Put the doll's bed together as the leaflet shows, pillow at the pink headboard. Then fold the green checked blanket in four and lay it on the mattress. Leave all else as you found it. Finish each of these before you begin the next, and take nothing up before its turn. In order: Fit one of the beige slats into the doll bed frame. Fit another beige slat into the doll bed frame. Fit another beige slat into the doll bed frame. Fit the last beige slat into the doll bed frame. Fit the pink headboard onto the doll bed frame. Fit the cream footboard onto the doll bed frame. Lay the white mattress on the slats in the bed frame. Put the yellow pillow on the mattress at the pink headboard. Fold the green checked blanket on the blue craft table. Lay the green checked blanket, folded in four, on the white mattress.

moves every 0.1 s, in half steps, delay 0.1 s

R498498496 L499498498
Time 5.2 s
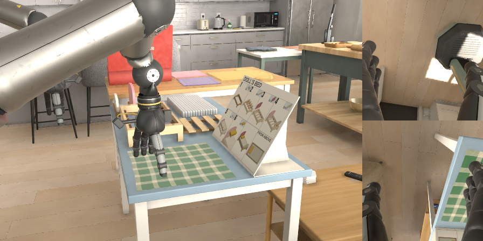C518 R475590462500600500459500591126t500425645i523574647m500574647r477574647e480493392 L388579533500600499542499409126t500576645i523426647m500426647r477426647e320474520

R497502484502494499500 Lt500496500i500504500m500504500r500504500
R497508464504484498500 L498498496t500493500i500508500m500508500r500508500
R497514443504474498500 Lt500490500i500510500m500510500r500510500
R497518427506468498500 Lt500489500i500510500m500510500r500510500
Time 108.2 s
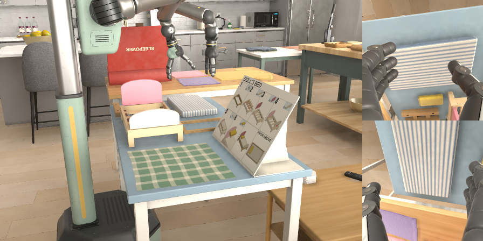C518 R496576722527596507407528475126t500425645i523574647m500574647r477574647e493475654 L538581734500600500504500400077t500548645i523454647m500454647r477454646e469481748

R497542497e500546500 L499540498e503548492
R498544496e502548499 L499542498e504550494
R499538498e502544499 L497538497e504546494
R499536498e500540500 L497536497e504544494
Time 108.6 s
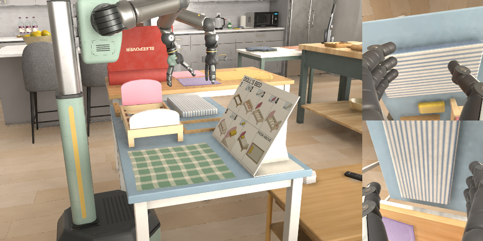C518 R496586722527596507407528475126t500425645i523574647m500574647r477574647e493485654 L539591734500600500504500400077t500548645i523454647m500454647r477454646e469491748

R497532499e500538500 L497532499e502542495
R497526497e499536498 L497528499e502538495
R498518496e501526497 L499518498e502528495
hold
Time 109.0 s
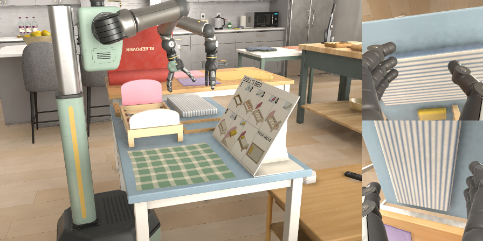C518 R495594723527596507407528475126t500425645i523574647m500574647r477574647e493494654 L538599734500600500504500400077t500548645i523454647m500454647r477454646e469500748

hold
hold
hold
L497500497
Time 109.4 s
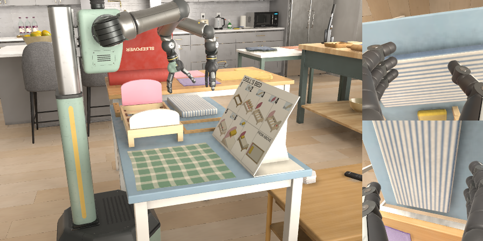C518 R496594722527596507407528475126t500425645i523574647m500574647r477574647e493494654 L538600734500600500504500400077t500548645i523454647m500454647r477454646e469500748

R499502498 L497502497
R500520500 L497522499
R501544502 L497546499
R502558504500502500500 L497562499500502500500
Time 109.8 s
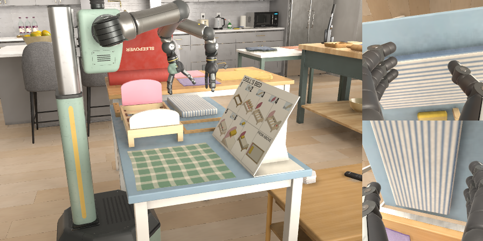C518 R496598723527596507407528475126t500425645i523574647m500574647r477574647e493495654 L538603734500600500504500400077t500548645i523454647m500454647r477454646e469501748

R503560501 L498562501
R500552500 L497554499
R500542500 L497544497
R499534498 L497534497
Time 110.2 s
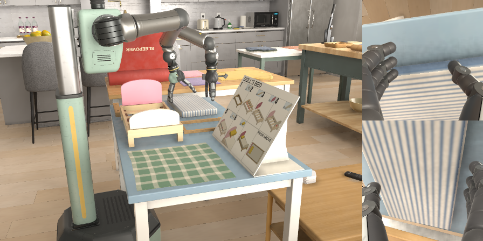C518 R497611724527596506407528476126t500425645i523574647m500574647r477574647e492505658 L538617734500600500503500400077t500548645i523454647m500454647r477454646e471511746

R501526497 L495526498
R504516498e505526496 L494514496
R506504499e509526490 L491504495
R506500499 L489498496
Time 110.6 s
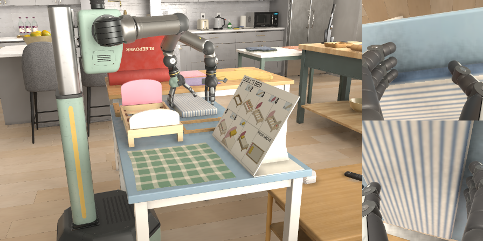C518 R497616724527596507407528476126t500425645i523574647m500574647r477574647e493509658 L538621734500600500503500400077t500548645i523454647m500454647r477454646e471514745

R506498499 L490496498
R504498498 L493498499
L495498498
Lt500499500
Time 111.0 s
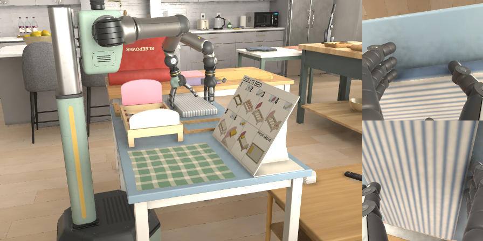C518 R498615724527596507407528476126t500425645i523574647m500574647r477574647e493511657 L536621734500600500503500400077t500549645i523454647m500454647r477454646e470514747

hold
R499498498
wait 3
R502498499i500499501
Rm500499501r500499501 L495498498
Ri500498501m500498501
Ri500497501r500497501
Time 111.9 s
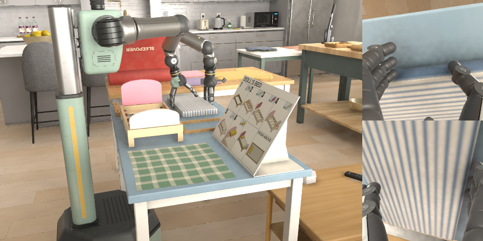C518 R499615724527596507407528476126t500425645i523576646m500576646r477576646e493510657 L536621734500600500504500400077t500548645i523454647m500454647r477453646e470513748

Rm500497501
Ri500497501m500497501 Lt500500501
Ri500497501r500497501 L497498497
R501490497m500497501e501494497 L497490497e503496492
R501474497i500497501e501478497 L497476497t500501500e503482492
R501460497i500497501m500497501e502464499 L497460497e503468492
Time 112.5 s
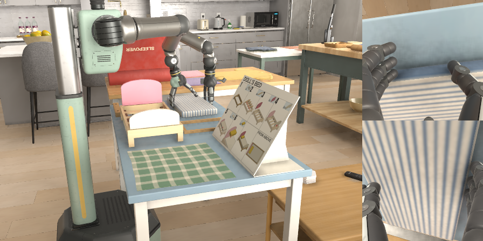C518 R499615724527596507407527476126t500424645i523575647m500575646r477575646e493510657 L536620734500600500504500400077t500548646i523454647m500454647r477453646e470513747

R501450497r500497501e501456497 L494450496e502458495
R501442497i500497501e501450497 L495442498e501452497
R501446497e501454497 L497448497e502458495
R501458497i500496501m500497501e502462499 L497458497t500501499r500500501e503466492
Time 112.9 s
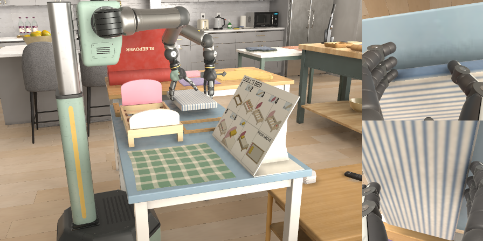C518 R499604724527596507407528476126t500424645i523574646m500574646r477574646e493500657 L536610733500600500504500400077t500548645i523454647m500454647r477453646e470503748

R502460499e500464500 L495462498e503468492
R502456499m500497501e500460500 L495458498e502464495
R499456498e500458500 L495456498e501462493
R499464498e498462501 L494464496e504468489
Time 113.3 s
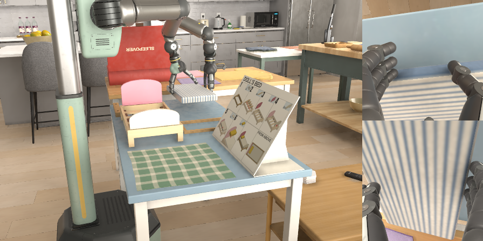C518 R499595724527596507407527476126t500424645i523574646m500574646r477574646e494491657 L536601734500600500504500400077t500548645i523454647m500454647r477453647e470494748

R499478498e498478501 L494480496r500500499e503484492
Re500496500
L497500497
R504498498
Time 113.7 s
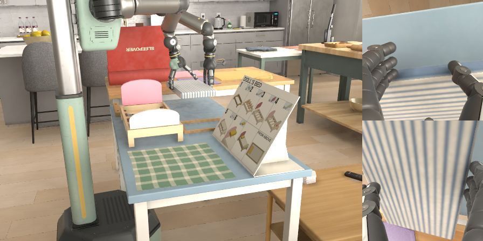C518 R498590724527596507407527476126t500424645i523574646m500574647r477574646e493486657 L536596734500600500504500400077t500548645i523454647m500454647r477454647e470489747

hold
hold
hold
R508498473 L501496471
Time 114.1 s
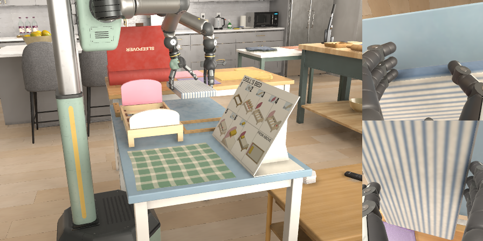C518 R499590724527596507407527476126t500424645i523574646m500574647r477574646e493486657 L536596734500600500504500400077t500548645i523454647m500454647r477453647e470488747

R514498448i500497502 L507498447
R517496438 L507498436
R515496445 L506498443
R510498467 L500498465t500500501
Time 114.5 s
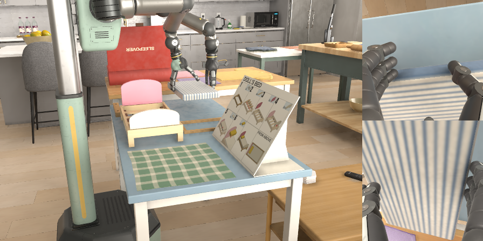C518 R501590714527596507407527476126t500424645i523575647m500574646r477574646e498485650 L538596724500600500504500400077t500548645i523454647m500454647r477453646e472489742

hold
R501498502500500500500r500497502 Lr500501500
Lr500501500
Rm500496502r500496502
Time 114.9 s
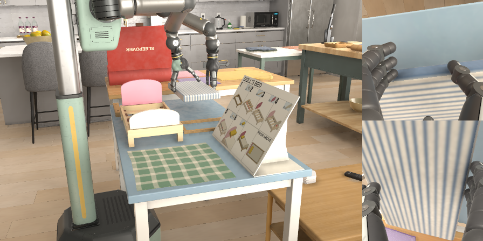C518 R501591712526596507407527476126t500424645i523575647m500575646r477575647e500484647 L539596721500600500504500400077t500548645i523454647m500454647r477453646e473490739

R503496497
Ri500495501 Lt500501499
B499499499
B498498497
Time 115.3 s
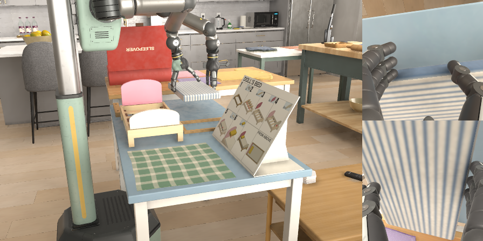C518 R502591712526596507407527476126t500424645i523574646m500575647r477575647e500484646 L539596721500600500504500400077t500548645i523454647m500454647r477453646e473490739

Ri500495502m500495502r500495501 B497497495
B497497492
B496496490
B494494489
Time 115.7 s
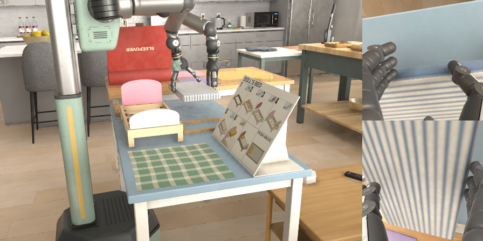C518 R502590708526596506406527477126t500424645i523574646m500574647r477574646e499484643 L539596717500600500502500400077t500548645i523454647m500454647r477453646e473490736

Ri500495502 L494500496 B493493488
Rm500496501 B493493487
Lt500501500 B493493486
Rm500496501 B493493486
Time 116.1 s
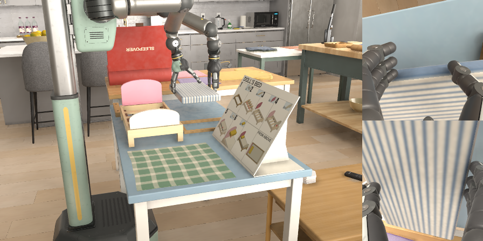C518 R502590700526596505406527481126t500424645i523574647m500574647r477574646e497484636 L540596707500600500498500400077t500548645i523454647m500454647r477453646e474490729

Lr500502501 B493493486
B493494487
B493494487
Rr500497502 B494494488
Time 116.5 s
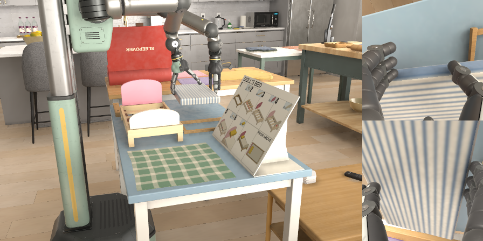C518 R501590692526596504405527485126t500424645i523574647m500574646r477574646e494484628 L540596697500600500494500400077t500548645i523454647m500454647r477454647e475490722

Lr500501500 B495494490
B496495491
B496497493
Rr500496501 Lr500501499 B497498495
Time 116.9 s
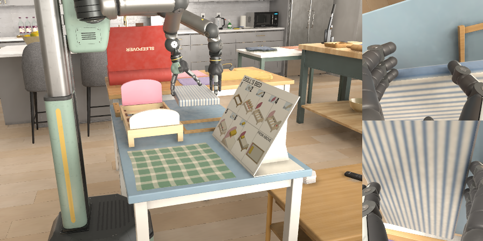C518 R501590685526596503404527488126t500424645i523574647m500574646r477574647e491484620 L539596689500600500490500400077t500548645i523454647m500454647r477454647e476490715

Lt500501501
B500499499
Rm500496502 B499499498
Lt500501500 B498498495
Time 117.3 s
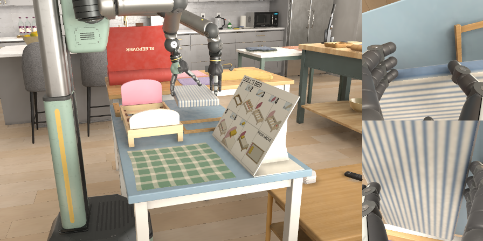C518 R501590684527596503404527488126t500424645i523574647m500574646r477574647e491484619 L539596688500600500490500401077t500548645i523454647m500454647r477454646e476490714

B496497493
B495495491
B494494490
B494494488
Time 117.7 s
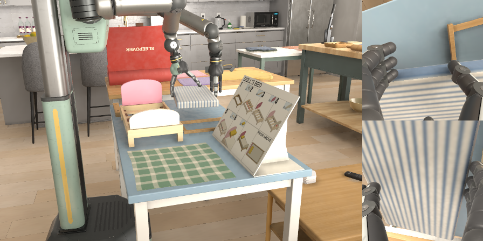C518 R500590679527596502404527491126t500424645i523574647m500574647r477574647e489484616 L539596682500600500488500401077t500548645i523454647m500454647r477454646e476490711

B494493487
Ri500494502 Lt500500499 B493493486
B493493486
B493494486
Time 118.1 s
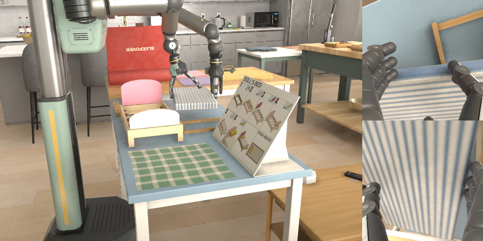C518 R499591670527596501404527495126t500424645i523574647m500574647r477574647e484484606 L538596671500600500483500401077t500548645i523454647m500454647r477453646e476490702

Rm500495501 B493494487
R502498499 B494494488
Lt500501500 B495494490
Ri500495502 B496496492
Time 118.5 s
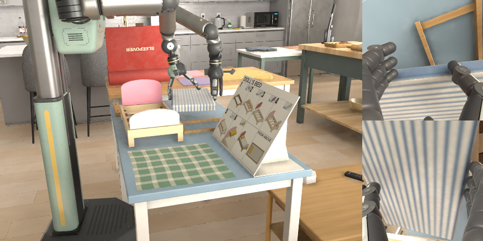C518 R498590663527596500404527499126t500424645i523574647m500573646r477574647e481484599 L536596663500600500480500402077t500548645i523454647m500454647r477453646e476490695

Rm500496502 B497497494
Rr500497501
Rm500496502 B499499499
Lr500501501
